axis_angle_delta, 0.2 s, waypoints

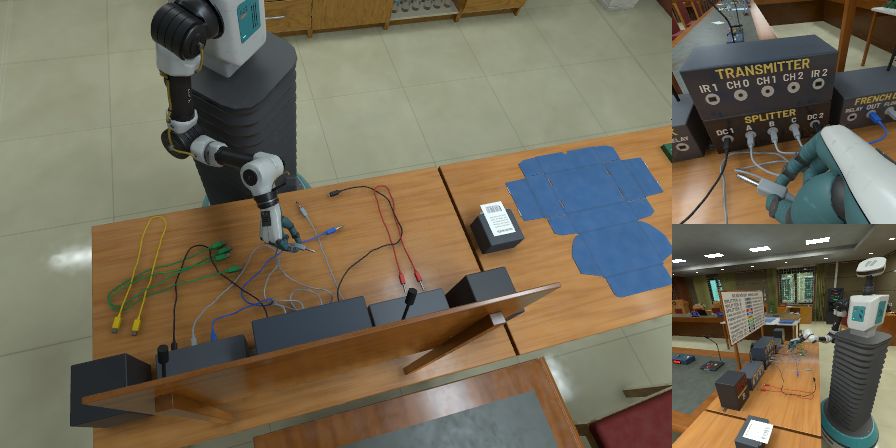R 442 -351 154, 60 18 -78, 29 -96 0, 1, tips 17 36 124, 16 59 125, 7 45 62, -10 43 55, -22 42 51. Base. Camera 702 -746 1231, -17 42 -89, 86 51 8

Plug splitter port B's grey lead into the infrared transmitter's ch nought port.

position: 2.2 -0.4 1.2; rotation: -0.01 0.01 -1.00 19.8; gripper: 0.0; thumb: 0.2 2.6 -1.2; index: 0.5 -2.7 -1.3; middle: 0.0 0.0 0.1; ring: 0.0 0.0 0.0; little: 0.0 0.0 0.1
base: 0.0 0.0 0.0
